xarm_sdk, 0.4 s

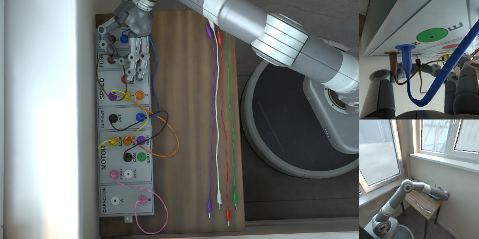R 661 -385 71, 77 40 -49, -38 91 14, 3, tips 0 -14 157, 30 94 176, 0 13 163, -30 95 176. Base. Camera 614 12 1373, -4 -11 -99, -90 43 -1
arm.set_servo_cartesian([660.9, -385.1, 71.2, 164.4, 59.1, -170.7])
arm.set_gripper_position(18)
arm.move_thumb(0.0, -13.9, 156.8)
arm.move_index(30.3, 93.8, 176.2)
arm.move_middle(0.0, 12.7, 163.0)
arm.move_ring(-30.3, 94.7, 175.8)
base.move(0.0, 0.0, 0.0)

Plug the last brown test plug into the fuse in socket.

arm.set_servo_cartesian([661.5, -386.8, 68.3, 164.1, 59.1, -171.3])
arm.set_gripper_position(0)
arm.move_thumb(0.0, -3.9, 151.8)
arm.move_index(30.3, 94.0, 176.1)
arm.move_middle(0.0, -7.7, 148.6)
arm.move_ring(-30.3, 95.3, 175.8)
